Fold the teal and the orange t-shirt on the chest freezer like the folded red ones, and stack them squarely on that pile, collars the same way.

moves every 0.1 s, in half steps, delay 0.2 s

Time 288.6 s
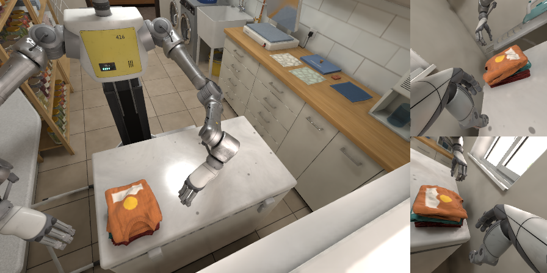C548 R400663293514599497596486474056t513515634i525587635m507587635r489588631e313621367 L497671332485598484565521573056t513486634i525413635m506413635r489412632e514636443

hold
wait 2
L499498502
L500500500
L500500500
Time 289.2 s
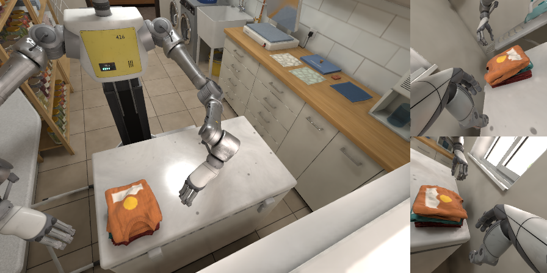C548 R400663293514599497596486474056t513515634i525587635m507587635r489588631e313621367 L497670332486598485565521573056t513486634i525413635m506413635r489412632e514636443

hold
hold
R497492505t500499500i500501500m500501500r500501500 L503492513500496500500t500501500i500499500m500499500r500499500
R494486508499502502500t499496500i500504500m500504500r500504500 L505484521501494498500t499504500i500495500m500496500r500495500
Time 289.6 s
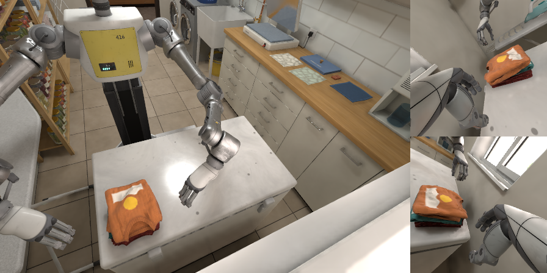C548 R400663293514599497596486474056t513515634i525587635m507587635r489588631e313621367 L497670332486598485565521573056t513486634i525413635m506413635r489412632e513636443

R490482511499504502500t499492500i500508500m500508500r500508500 L506480528500492500500t499508500i500492500m500492500r500492500
R487480512500504500500t498490500i500510500m500510500r500510500 L507476530500490500500t498510500i500490500m500490500r500490500
R487478512498504499500t498489500i500511500m500511500r500511500 L509474536500490500500t498511500i500490500m500489500r500490500
R486476511500504500500t498489500i500511500m500511500r500511500 L510472537501488498500t498511500i500489500m500489500r500489500
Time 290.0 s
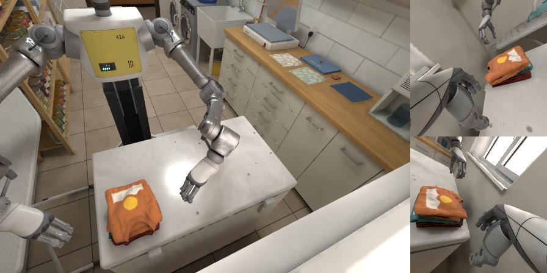C548 R398660294513599496595487473068t512509634i525593635m507593635r489594631e311620367 L498668336487598484561521576068t512491634i525407635m506407635r489406632e516637447

R483474511500504500500t498489500i500510500m500511500r500511500 L509472540503488499500t498511500i500489500m500489500r500489500
R484474514500504500500t498490499i500510500m500511500r500510500 L510468541502488501500t498510499m500489500r500490500
R482474513500506500500r500507500 L511468544500486500500i500495500m500493500r500493499
R482472513500506500500e482482504 L511468544501486498500i500497499
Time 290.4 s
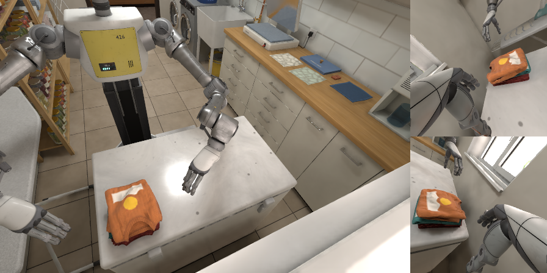C548 R395655296513599495594486470097t509494634i525608635m507607636r489608632e306618368 L500661344489598484554519582097t509506634i525392635m506393635r489392632e521639455

R483472516500506500500i500501500 L512468542503486499500
R484472514500504500500 L510468541502488501500
R483474511500504500500 L509470540502488501500
R485474512500504500500 L512472538501488498500
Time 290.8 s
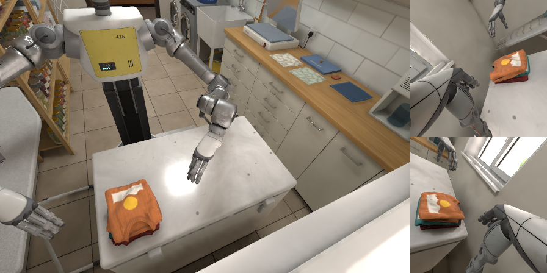C548 R391650298513599495593486465104t509490633i525613635m507613636r489613632e300614370 L503655353492598483545519587103t509510633i525392636m507388635r488387631e526639463

R485478512500504500500 L510476534501490498500
R487480512500504500500 L508476533502490501500
R489484508500504500500 L504480527502492501500
R492486507 L505484521500494500500
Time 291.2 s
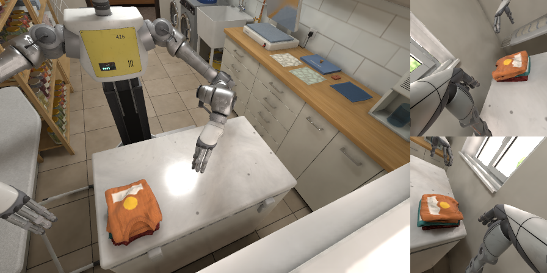C548 R387645300513599494592486463104t509490633i525613635m507613636r489613632e296612372 L505649360494598483537518591103t509510633i525393636m507388635r488387631e530638470

L503490513
hold
hold
hold
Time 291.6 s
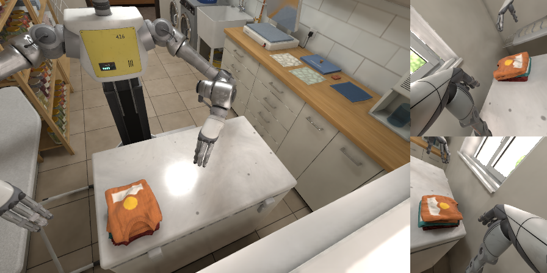C548 R386643301513599494591486461104t509490633i525613635m507613636r489613632e294610373 L506646364494598483534518592103t509510633i525393636m507388635r488387631e531638474

hold
hold
hold
hold
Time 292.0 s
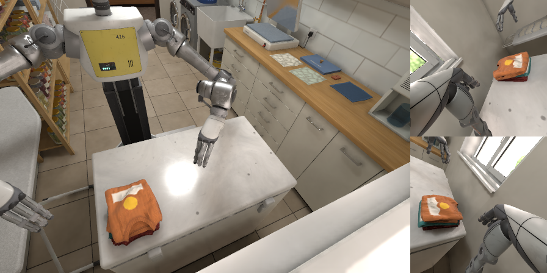C548 R386643301513599494591486461104t509490633i525613635m507613636r489613632e294610373 L506646364494598483534518592103t509510633i525393636m507388635r488387631e531638474

hold
hold
hold
hold
